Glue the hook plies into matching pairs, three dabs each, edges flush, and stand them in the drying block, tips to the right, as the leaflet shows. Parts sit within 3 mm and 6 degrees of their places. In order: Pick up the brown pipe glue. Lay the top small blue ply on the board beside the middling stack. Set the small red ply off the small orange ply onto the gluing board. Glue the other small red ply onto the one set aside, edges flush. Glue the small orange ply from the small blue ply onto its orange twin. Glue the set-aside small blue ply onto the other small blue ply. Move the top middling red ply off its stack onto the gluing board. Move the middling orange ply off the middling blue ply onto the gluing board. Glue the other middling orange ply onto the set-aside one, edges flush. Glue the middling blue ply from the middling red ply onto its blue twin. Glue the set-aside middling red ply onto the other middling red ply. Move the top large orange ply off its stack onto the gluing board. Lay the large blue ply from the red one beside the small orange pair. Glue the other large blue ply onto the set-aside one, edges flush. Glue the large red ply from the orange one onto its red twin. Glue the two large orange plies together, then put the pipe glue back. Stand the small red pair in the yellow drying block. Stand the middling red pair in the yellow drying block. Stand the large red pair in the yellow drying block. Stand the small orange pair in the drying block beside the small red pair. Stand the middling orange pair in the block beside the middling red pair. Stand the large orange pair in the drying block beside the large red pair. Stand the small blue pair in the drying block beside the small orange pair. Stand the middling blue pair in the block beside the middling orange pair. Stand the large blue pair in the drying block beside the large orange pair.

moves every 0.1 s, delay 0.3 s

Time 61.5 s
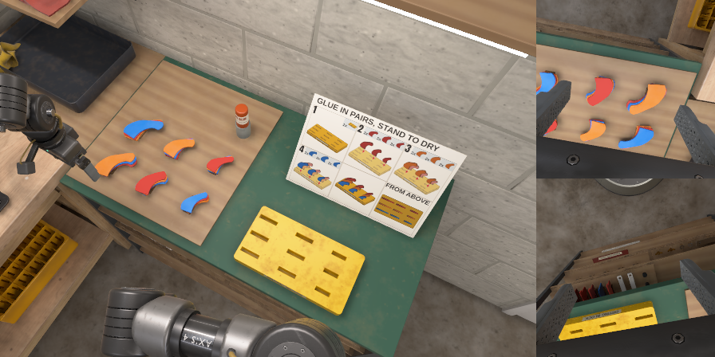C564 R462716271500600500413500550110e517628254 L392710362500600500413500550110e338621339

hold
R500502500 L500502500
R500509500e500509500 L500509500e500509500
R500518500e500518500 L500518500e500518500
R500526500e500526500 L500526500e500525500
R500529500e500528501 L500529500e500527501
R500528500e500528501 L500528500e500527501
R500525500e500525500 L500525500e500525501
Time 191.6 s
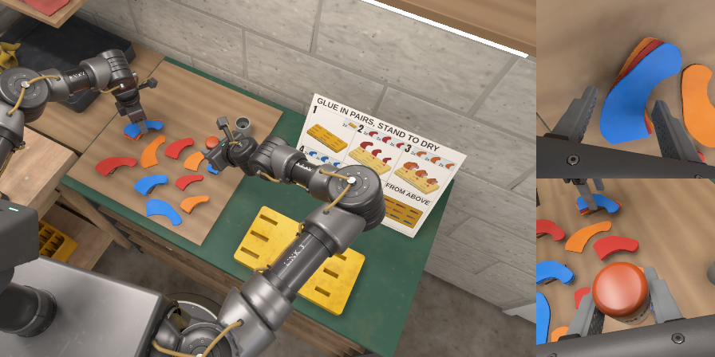C564 R465741397443564551567500574039e549670326 L402772434499600500547500412059e370676388

L500500500500500500481
hold
hold
hold
hold
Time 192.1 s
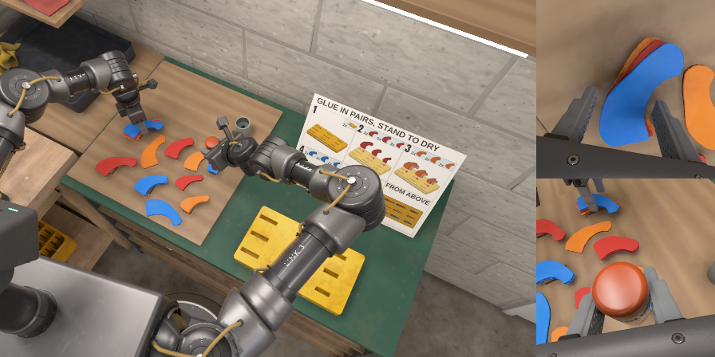C564 R465741397443564551567500574039e549670326 L402772434499600500547500412047e370676388

L500500500500500500493
L500500500500500500504
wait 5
R493500496500499500500 L500491499
R485500491500497500500 L501482498
R473501483500496500500 L505474494500502499500
R463501477500495500500e487499512 L510473487500504500500
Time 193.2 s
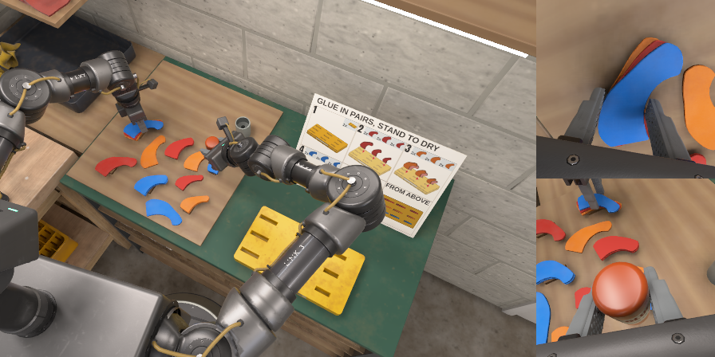C564 R464741396443564551567500575039e549670326 L402772434499600500547500412045e370676388

R455502473500493500500e482501516 L518474477500508500500
R451502471500492500500e479501518 L525476469500511500500
R451502470500492500500e475503520 L530478462499513500500
R451502470500492500500e472502521 L533478460499514500500
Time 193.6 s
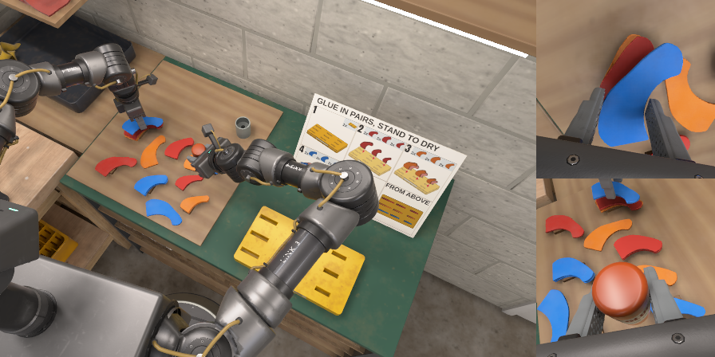C564 R451742388440564547561499579039e544670330 L406761430500600501542501409045e368667388

R451502470500492500500e470504521 L534479459499514500500
R453502470500493501500e470505519 L532480461500514500500
R457502473500494501500 L527482466500512500500
R465501478500495500500 L522485474499510500500
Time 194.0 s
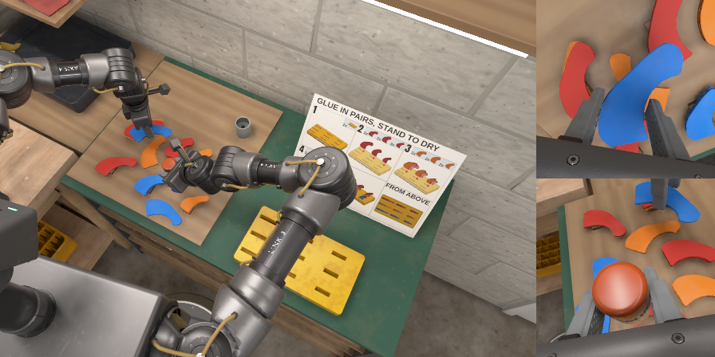C564 R432743376435564540552499585039e533671338 L419753415500600500524500403045e370659386

R475500485500496500500 L516490482499506500500
R484501490500497500500 L510494488500504500500
L505497494500502500500
R497500498
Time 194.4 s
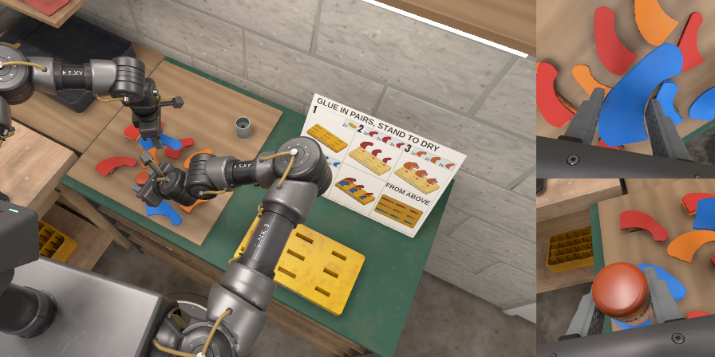C564 R417744367432564536546499589039e523673344 L428747404500600500510500401045e375654384

R500499500
hold
hold
R500512500
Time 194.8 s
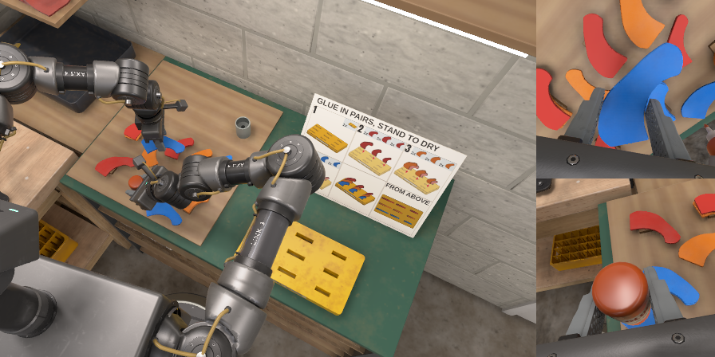C564 R415744366432564535545500589039e521673345 L430746402500600500509500400045e376654384

R500524499
R500529499
R501525500
R501515500
R501505499e498501500
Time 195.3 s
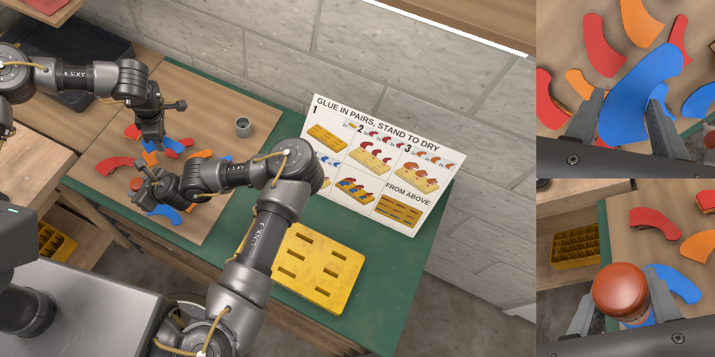C564 R415750366432564535545500589039e521680344 L430746402500600500509500400045e376654384

R502491499e500489500
R506485498
R518489497
R527496496499500500500
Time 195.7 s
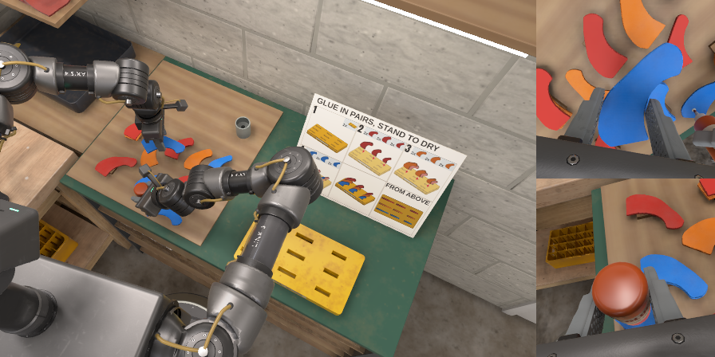C564 R416755366431564535545500589039e521682344 L430746402500600500509500400045e376653384

R524507497
R512513498
R503512499
R500504500
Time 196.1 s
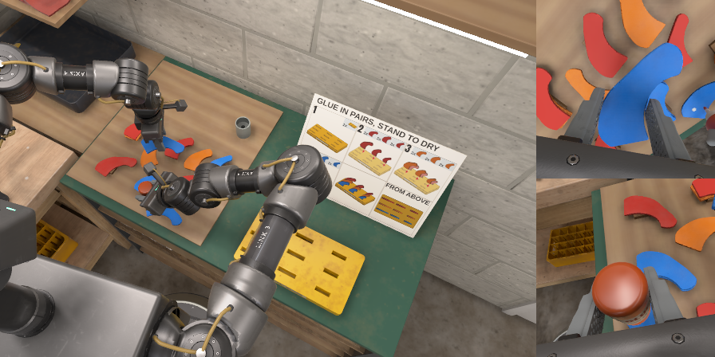C564 R423752365432564535545500589039e529680340 L430746402500600500509500400045e376653384

R500493500
R503486497 L500499499
R510487491
R518493484e518493489
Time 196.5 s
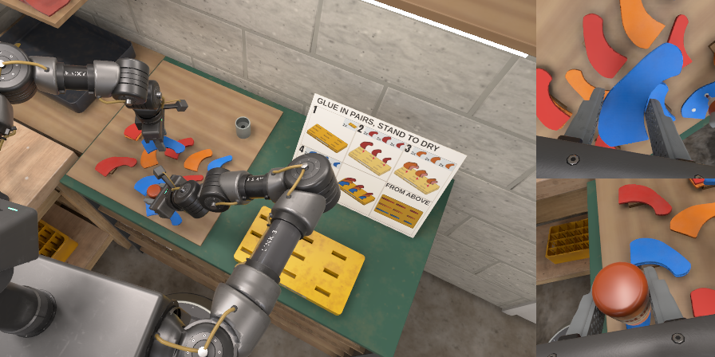C564 R425755365432564534545500589039e530683340 L430746403500600500509500400045e376653384

R521499482e521498486
R519504483e520504486
R512509489e513510490
R505513494e505513495
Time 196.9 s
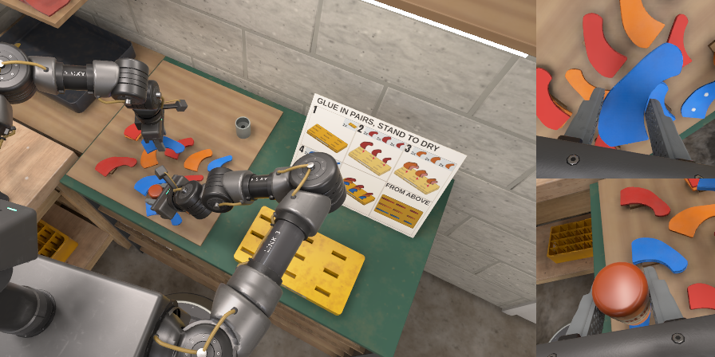C564 R429751361432564534545500589039e536680336 L430746402500600500509500400045e376653384

R501509499
hold
R500494500
R500485499
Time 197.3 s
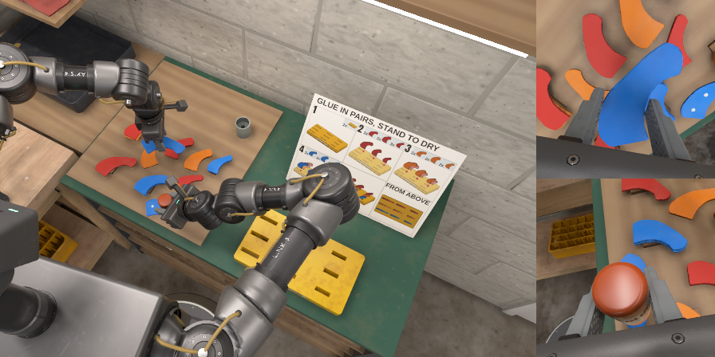C564 R434755357432564534545500589039e540683334 L430746402500600500509500400045e376653384

R499477496
R498474493
R497479491
R497486491
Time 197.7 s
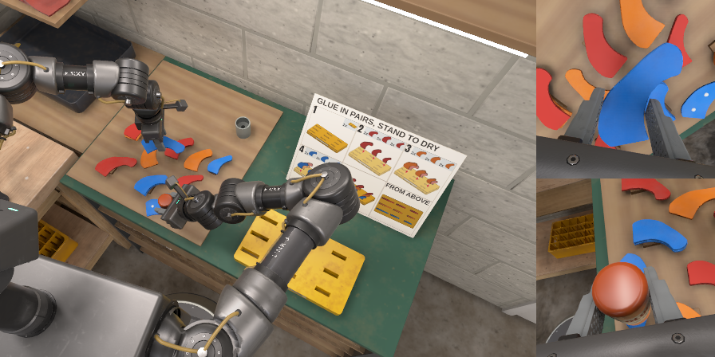C564 R434752357432564534545500589039e540679334 L430746402500600500509500400045e376653384

R498493494
L500500500
hold
hold
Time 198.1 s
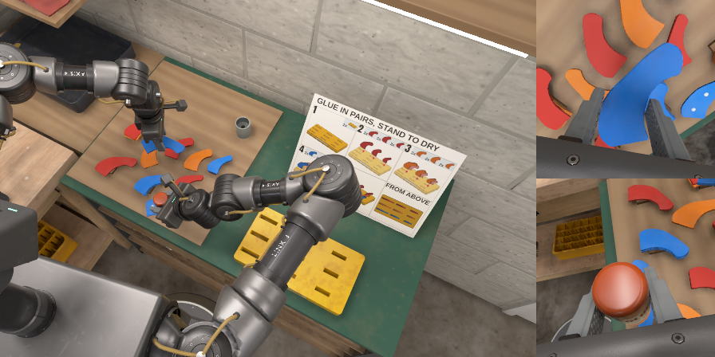C564 R433744353432564534545500589039e539674334 L430746402500600500509500400045e376653384

R506499503500502500500
R514499507500505500500 L500500498
R527498514500510500500e517495486 L500503492500502500500
R538497519501513500500e523494480 L500507484500504500500
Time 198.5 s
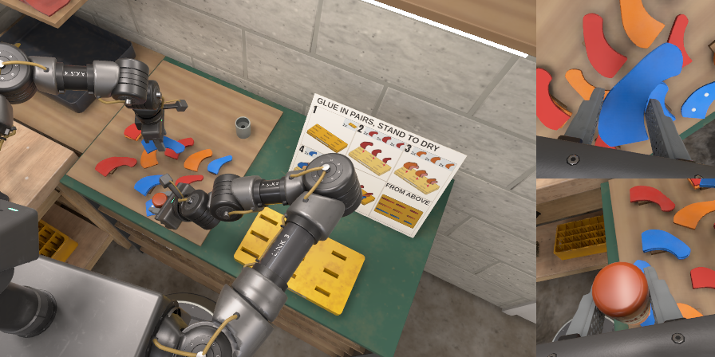C564 R433744354432564535546500589039e540674334 L430746402500600500509500400045e376654384

R549496525501517500500e528493474 L499514472500507500500
R554496527500519500500e528492471 L499519460500509500500
R555496528500520500500 L499523451500511500500
R554497527500519499500 L498526447499512500500
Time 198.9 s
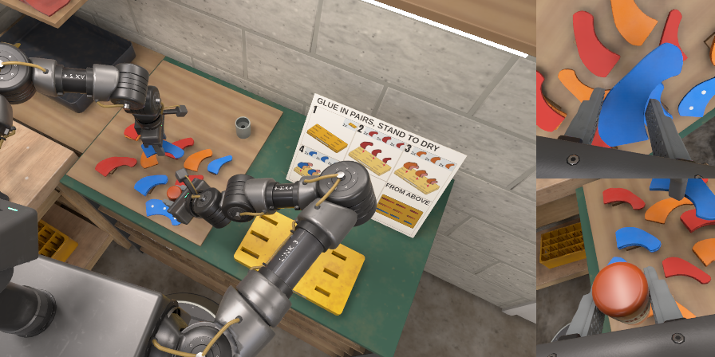C564 R447743361439564546560500580039e548672326 L429749397500600500504500400045e375655384

R546497523500516499500 L498525447499513500500
R537498518500513500500 L498526449499512500500
R525498513500509500500 L499525456500510500500
R516498508500506500500 L499525466500508500500
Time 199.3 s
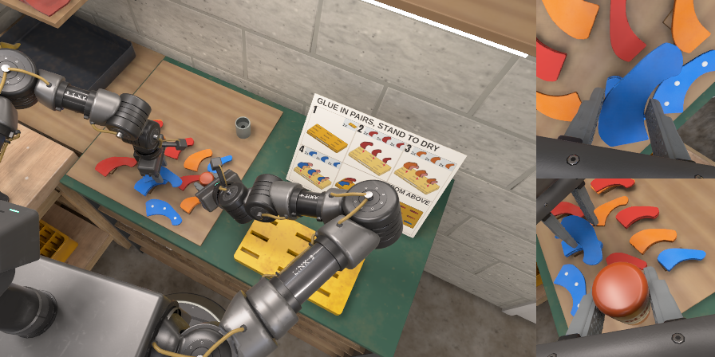C564 R468742372452564560578500563039e558669316 L429759377500600500487500401045e376661385

R507499504 L499526479
L499526491500502500500
L499522497
L500515500
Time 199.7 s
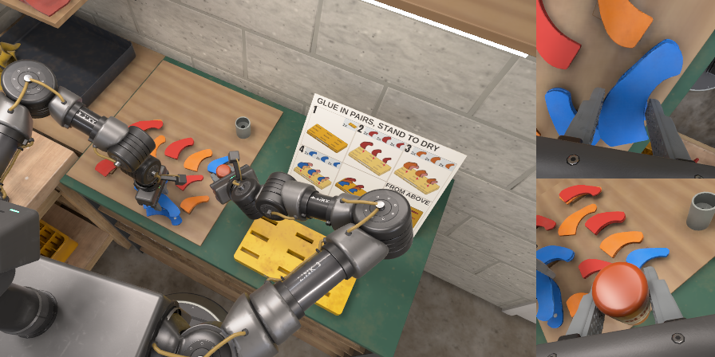C564 R475741376458564564583500555039e560669313 L429769363499600500476500403045e382669385

hold
L500502500500500499514
hold
hold
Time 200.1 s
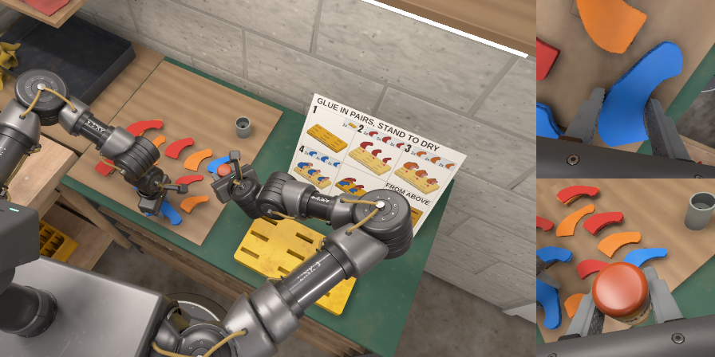C564 R475741376458564564583500555039e560669313 L429775362499600500476500403045e383674385

hold
L500500500500500500500
hold
hold
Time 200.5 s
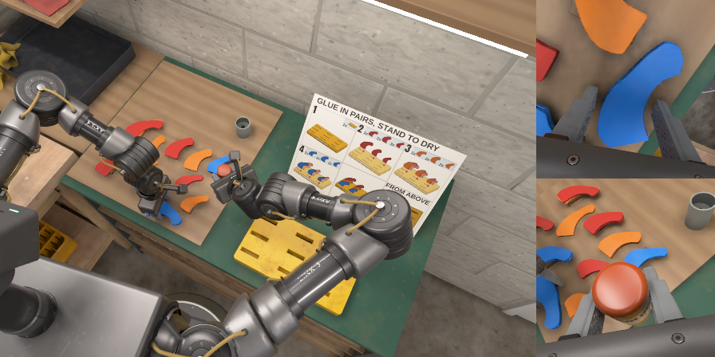C564 R475741376458564564583500555039e560669313 L429776362500600500476500403059e383674385

hold
L500490500
L500481500
L498472503500499500500
L496471508500497500500
L493477518500494500500e484479502
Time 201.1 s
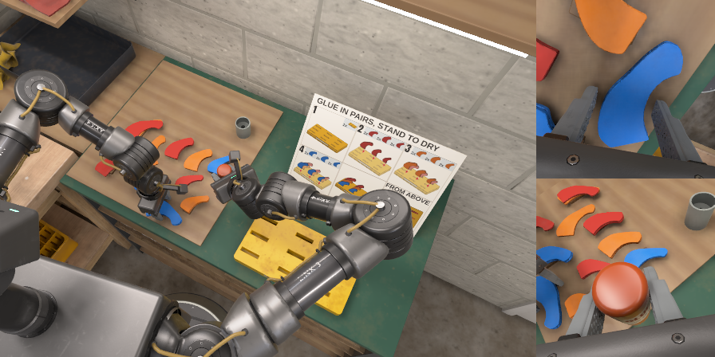C564 R475741376458564564583500555039e560669313 L429773362500600500476500403059e382672385

L489488529500490500500e480487503
L485495542500486501500
L482498551500483501500
L480498556500481500500
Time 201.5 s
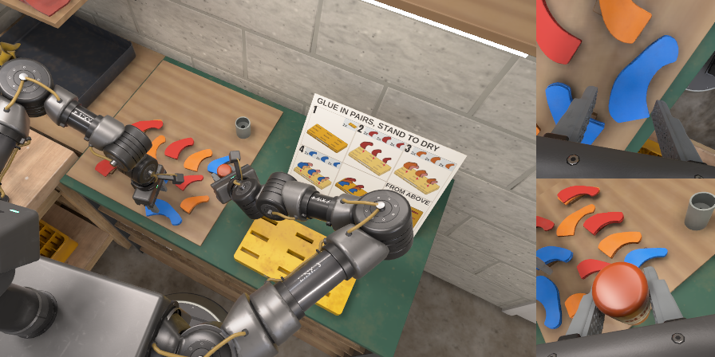C564 R475741376458564564583500555039e560669313 L427764367500600500481500402059e376664386

L479498557500481499500
L479498557500481500500
L479498557500481500500
L480498556501481500500
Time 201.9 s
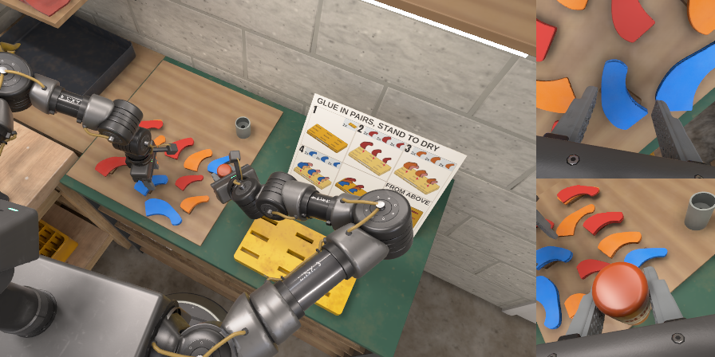C564 R475741376458564564583500555039e560669313 L420763387500600500505500400059e365664387

L480498557501480500500
L481499554501481500500
L481499551501483500500
L484499544501485500500
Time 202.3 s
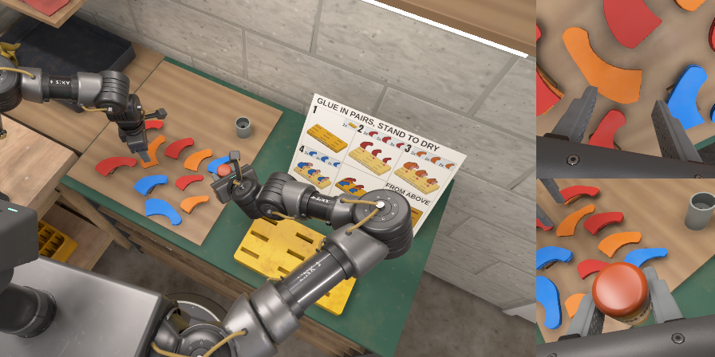C564 R475741376458564564583500555039e560669313 L411762409500600500531500405059e361665388

L488498535501488500500
L492499525500492501500
L495499516500495501500
L498499508
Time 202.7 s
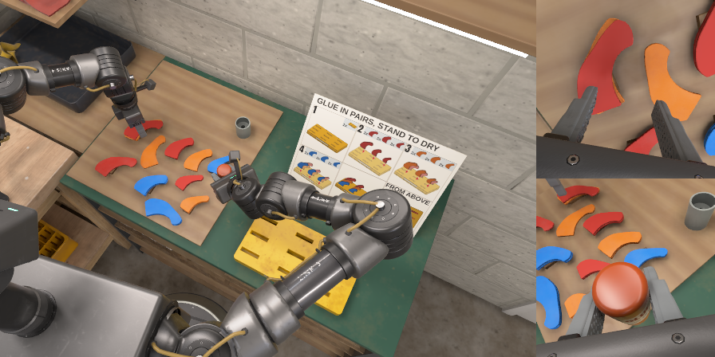C564 R475741376458564564583500555039e560669313 L404761428500600500552499414059e364669388

L499499502501499500500
hold
hold
hold
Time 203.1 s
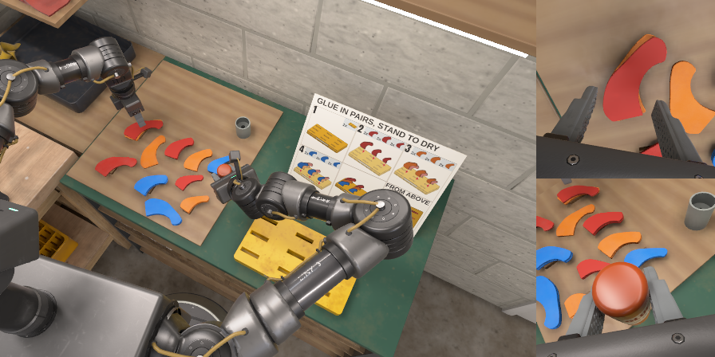C564 R475741376458564564583500555039e560669313 L402761434500600499557500418059e367670388

L500509501
L499518501
L499526500
L499526500
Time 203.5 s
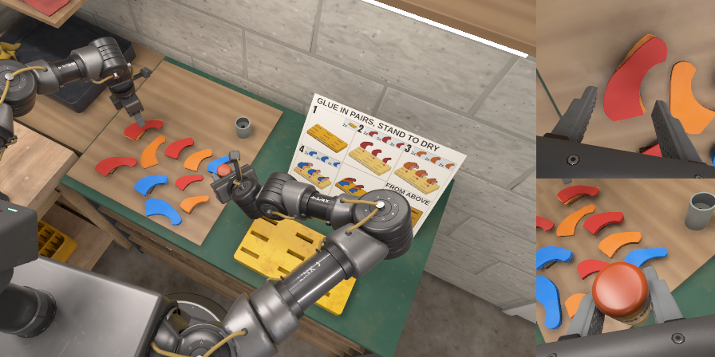C564 R475741376458564564583500555039e560669313 L402761434500600500557500418059e367670388

L499521500
L499514500
L500507500
hold
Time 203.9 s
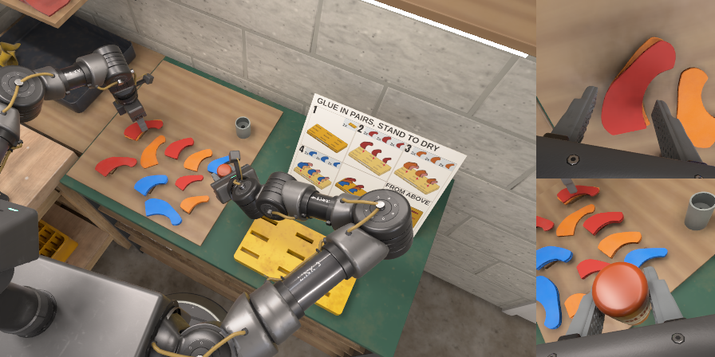C564 R475741376458564564583500555039e560669313 L402771434500600500557500418059e369677388

hold
L500499500500500500481
hold
hold
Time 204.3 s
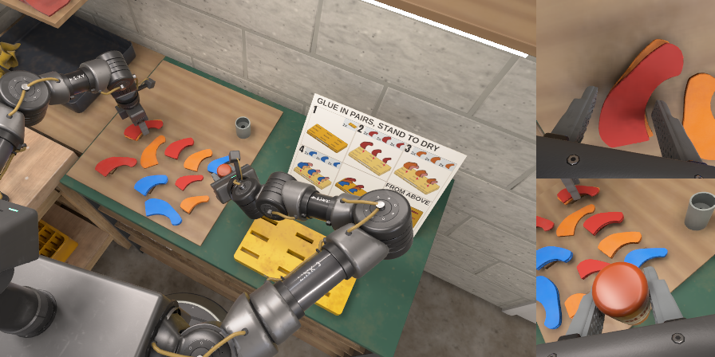C564 R475741376458564564583500555039e560669313 L402774434500600500557500418059e369678388

hold
hold
hold
L500500500500500500493
L500500500500500500504
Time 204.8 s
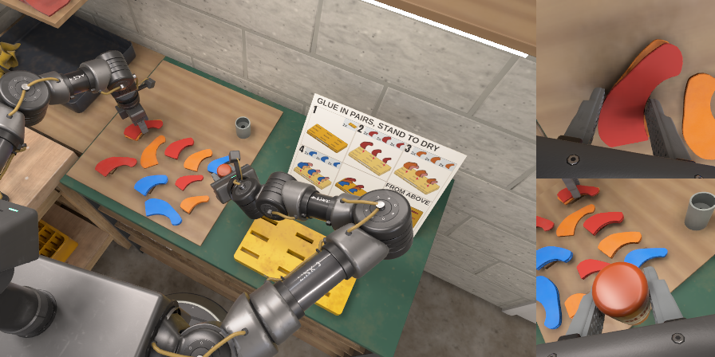C564 R475741376458564564583500555039e560669313 L402773434500600500557500418044e369678388

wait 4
R493499502e493496509 L499490500
R483500504500498500500e487496517 L498480500
R468499507500496499500e477495528 L491472502500501500500
R456500510500495500500e470499535 L480472503500502500500
R447499512500494500500e460497541 L465475506500504500500
R443499513500493500500e457497540 L453480509500506500500
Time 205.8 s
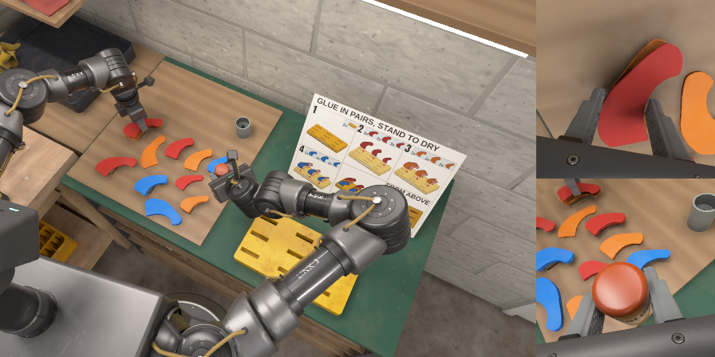C564 R471742377457564563583500556039e555668318 L401768434500600500557500418045e367674388

R443500512500493500500e455499537 L450486509499507500500
R443499513500493500500e455499533 L455487509500506500500
R445500512500493500500e453499530 L468491506500504500500
R444499512501493500500 L479493504500503500500
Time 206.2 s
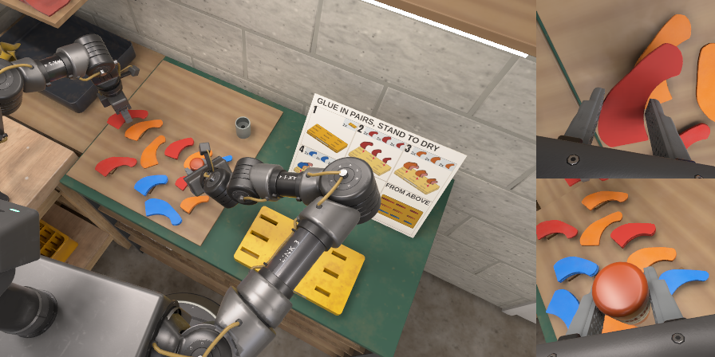C564 R450741382452564559577500563039e539667334 L387760437500600500552500414045e354667388

R444500512501493500500 L490496502
R445500512500494500500
R445500513500494500500e453502517 L500500500
R445499512500493500500e452503515
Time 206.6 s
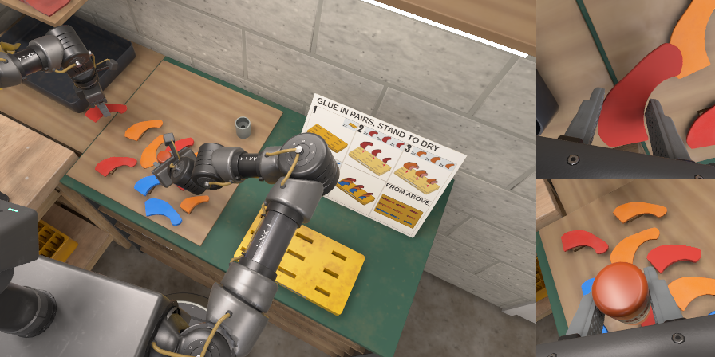C564 R428742386446564555571500570039e520667345 L375756439500600500547500412045e348664387

R444499513500493500500e452504512
R444499513500493501500e451506510
R446500512500493500500
R447500512501493500500
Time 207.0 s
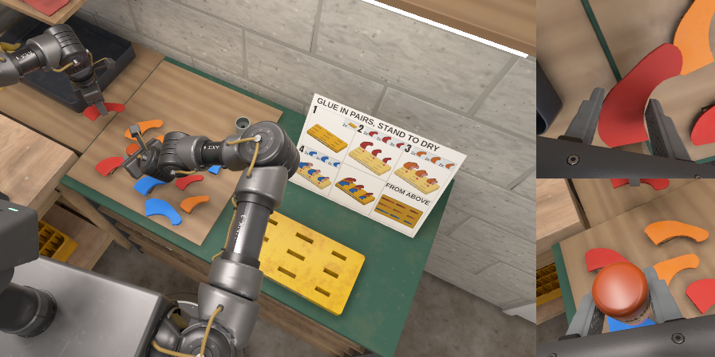C564 R406742391442565549564500577039e500669351 L375756440500600500547500412045e348664387

R453499511501494500500
R460499509500495501500
R473499506500497500500
R482499504
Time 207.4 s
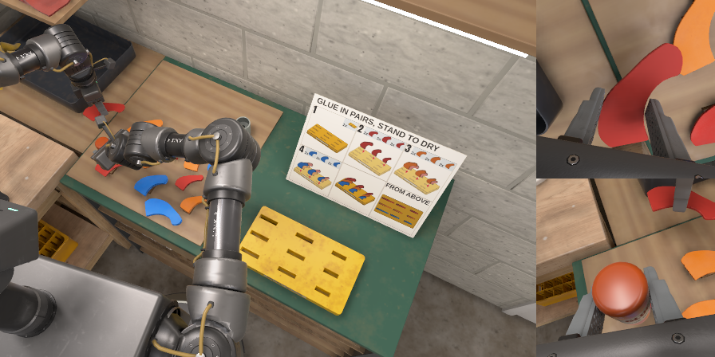C564 R383742396437565543556500583039e481672352 L375756440500600500547500412045e348664387

R492499502501499500500
hold
hold
R501500500
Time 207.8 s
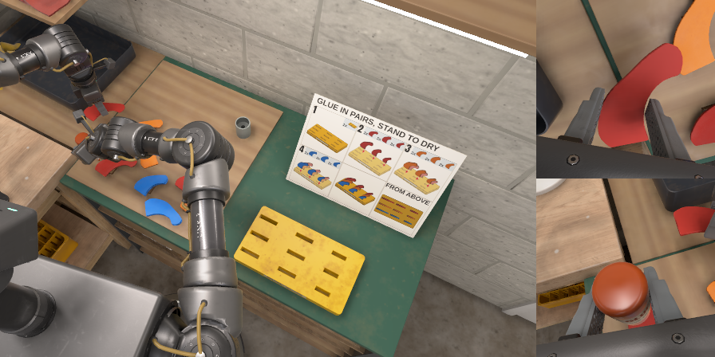C564 R373742398436565541553500585039e473673352 L375756440500600500547500412045e348664387

hold
R500506500
R500518499
R501527499
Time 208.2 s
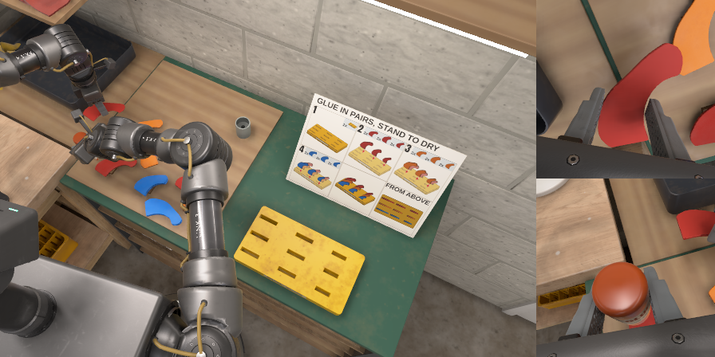C564 R373742399435564541553500585039e473674352 L375756439500600500547500412045e348665387

R501527499
R501520500
R500510499
R501498500
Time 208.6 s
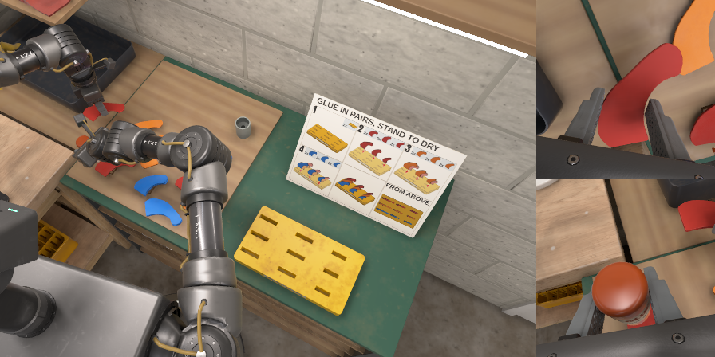C564 R373750398435564540553500585039e472680352 L375756439500600500547500412045e348665387

R503487501
R511485507
R520491514
R522502515
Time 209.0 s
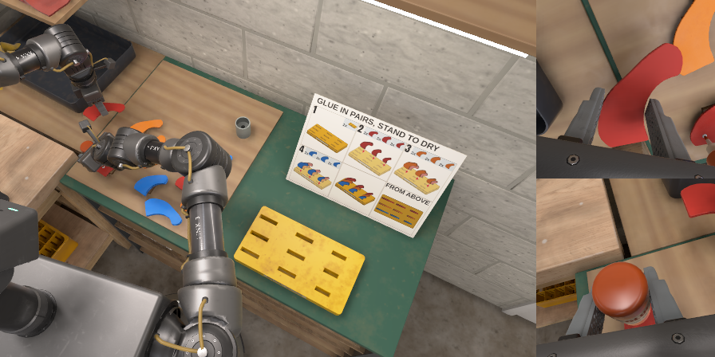C564 R373753398435564541553499585039e473681352 L375756439500600500547500412045e348665387

R516511510
R506513503
R501508500
R500498500
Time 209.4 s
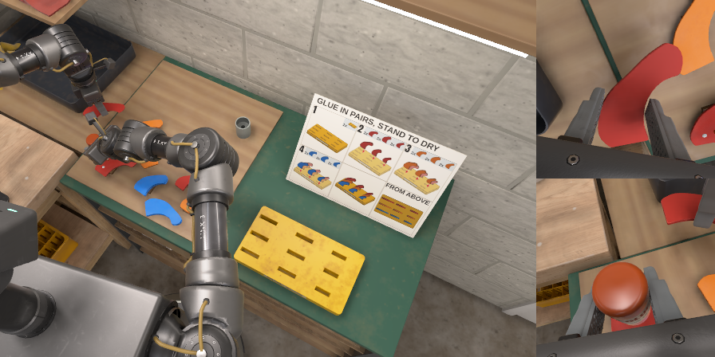C564 R380750403435564540552500585039e478680352 L375756439500600500547500412045e348665387

R502489500e500489501
R509486500
R519489500
R527496500
